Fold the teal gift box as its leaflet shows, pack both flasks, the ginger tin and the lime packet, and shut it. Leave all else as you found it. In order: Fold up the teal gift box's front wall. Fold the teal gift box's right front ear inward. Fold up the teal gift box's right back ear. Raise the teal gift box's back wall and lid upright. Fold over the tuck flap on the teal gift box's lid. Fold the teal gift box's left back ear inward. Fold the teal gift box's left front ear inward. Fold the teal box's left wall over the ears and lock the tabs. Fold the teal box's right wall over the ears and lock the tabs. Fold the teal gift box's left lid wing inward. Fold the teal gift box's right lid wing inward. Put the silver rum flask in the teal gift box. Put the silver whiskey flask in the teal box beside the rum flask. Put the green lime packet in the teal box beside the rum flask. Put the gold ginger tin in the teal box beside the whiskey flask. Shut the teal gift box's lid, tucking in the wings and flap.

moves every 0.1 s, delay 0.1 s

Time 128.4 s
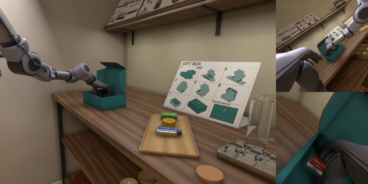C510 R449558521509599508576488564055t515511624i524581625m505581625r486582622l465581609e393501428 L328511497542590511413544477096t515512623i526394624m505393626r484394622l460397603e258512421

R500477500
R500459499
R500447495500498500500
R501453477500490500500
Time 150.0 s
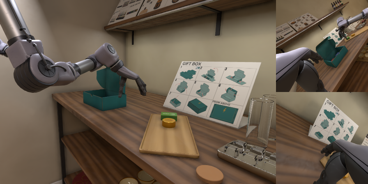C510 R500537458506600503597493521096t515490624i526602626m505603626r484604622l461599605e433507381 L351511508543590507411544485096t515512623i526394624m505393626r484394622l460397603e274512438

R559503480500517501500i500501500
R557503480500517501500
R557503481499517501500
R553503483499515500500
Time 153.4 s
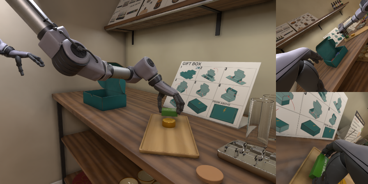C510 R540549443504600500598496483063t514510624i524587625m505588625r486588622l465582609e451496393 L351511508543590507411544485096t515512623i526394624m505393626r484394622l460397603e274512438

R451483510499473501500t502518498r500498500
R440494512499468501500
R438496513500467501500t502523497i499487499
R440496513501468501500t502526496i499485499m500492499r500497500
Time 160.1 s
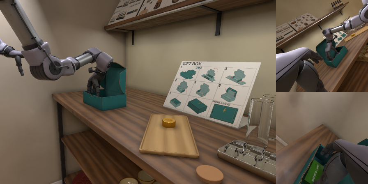C510 R439543510497600505436495576079t515500625i525593625m505594625r485596622l463591608e416505424 L351511508543590507411544485096t515512623i526394624m505393626r484394622l460397603e274512438

R512488452499520501500
R529497451500521500500
R539500453500521500500
R542500451500522501500
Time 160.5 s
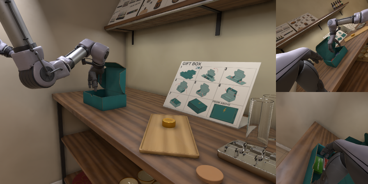C510 R445535492499600505458495591079t515500625i525593625m505594625r485594622l463591608e419511403 L351511508543590507411544485096t515512623i526394624m505393626r484394622l460397603e274512438

R542501451500522501500
R541501452500521500500
R542501453500521500500
R543500455500521500500
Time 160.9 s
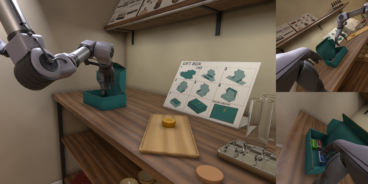C510 R463535471500600505490495599079t515500625i525593625m505594625r485594622l463591608e438502371 L351511508543590507411544485096t515512623i526394624m505393626r484394622l460397603e274512438

R549502468500521500500
R555504483500521500500
R559506492500521500500
R562507494500522499500
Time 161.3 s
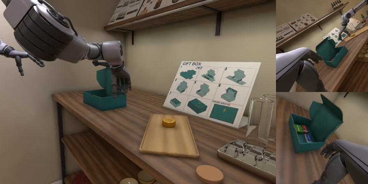C510 R484536457500600505521495598079t515500625i525593625m505594625r485594622l463591608e454483354 L351511508543590507411544485096t515512623i526394624m505393626r484394622l460397603e274512438

R563507495500522499500
R558507496500521499500
R539505497500514499500
R513502499
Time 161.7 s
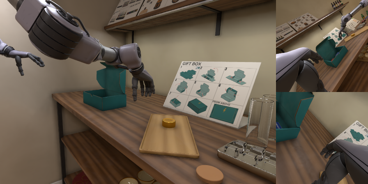C510 R510538454502600505551495586079t515500625i525593625m505594625r485594622l463591608e457483360 L351511508543590507411544485096t515512623i526394624m505393626r484394622l460397603e274512438

R501502500
hold
hold
hold
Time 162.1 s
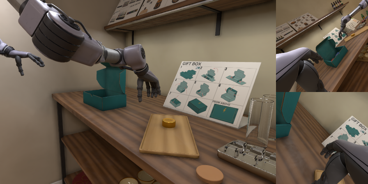C510 R514539454503600505554495584079t515500625i525593625m505594625r485594622l463591608e456484362 L351511508543590507411544485096t515512623i526394624m505393626r484394622l460397603e274512438

B501497496
B503489482
B506479464
B509471451
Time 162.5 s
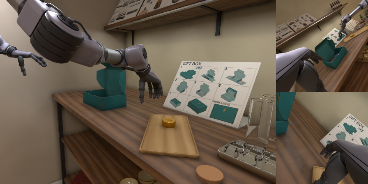C510 R518539448503600505557495582079t515500625i525593625m505594625r485594622l463591608e457485359 L357511508543590506411544488096t515512623i526394624m505393626r484394622l460397603e277512439

B510469448
B509473456
B506484473
hold
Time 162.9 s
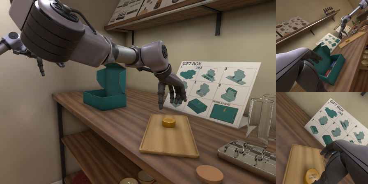C510 R536539421504600504568494573079t515500625i525593625m505594625r485594622l463591608e463484341 L385511502544590500410544500096t515512623i526394624m505393626r484394622l460397603e296512446

hold
hold
hold
hold
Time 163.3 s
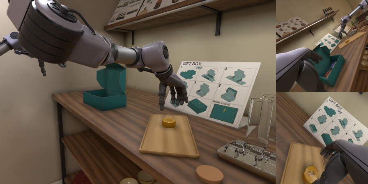C510 R536539420504600504568494573079t515500625i525593625m505594625r485594622l463591608e463485340 L385511502544590500410544501096t515512623i526394624m505393626r484394622l460397603e297512447

hold
hold
hold
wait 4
R500521501t500502500i500496500m500497500r500497500l501497501
